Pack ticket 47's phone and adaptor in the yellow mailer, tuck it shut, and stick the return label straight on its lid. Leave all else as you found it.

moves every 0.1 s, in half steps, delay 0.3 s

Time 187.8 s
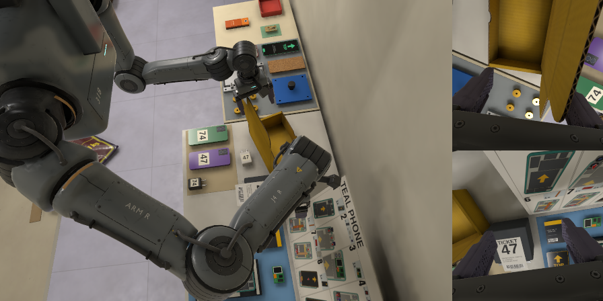C559 R525725338507599508508508401094e484631274 L500729423511599494405509469094e405688433

hold
L496492507
L492478521
L487458540
L481442554
L479444555
L484456543
L491474524
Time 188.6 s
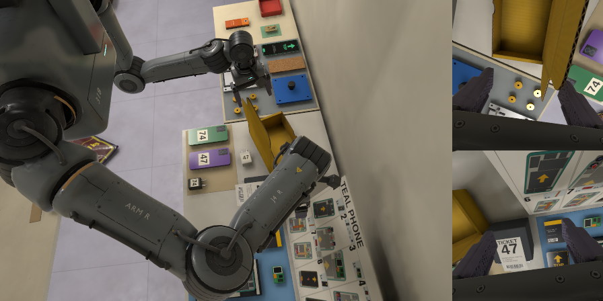C559 R525725338507599508508508401094e484631274 L498722429511599494405509470094e404688433

L497490509
hold
hold
hold
L502500499
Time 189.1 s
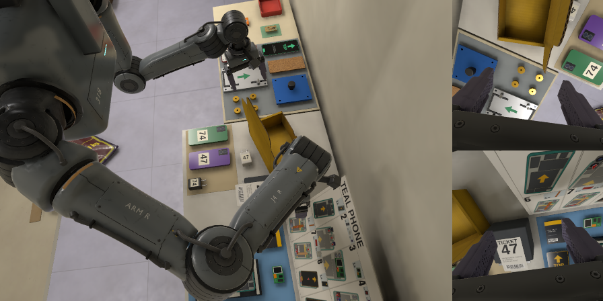C559 R525725338507599508508508401094e484631274 L495714437511599494405509469094e404688433

L504498501501504498500
L511494503505512496500
L518492505508520493500
L527488506512526490500
L533482507515534487500
L540478507519542486500
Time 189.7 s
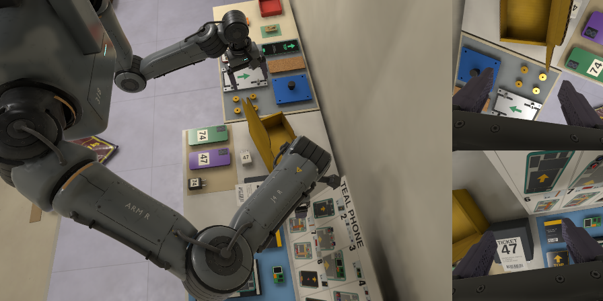C559 R525725338507599508508507401094e484631274 L497713437513599496404512476094e404688433

L546476507521548485500e523498533
L552472507524554484500
L556466506530560482500
L559462503536566483500
L561460500541572483500e530490549
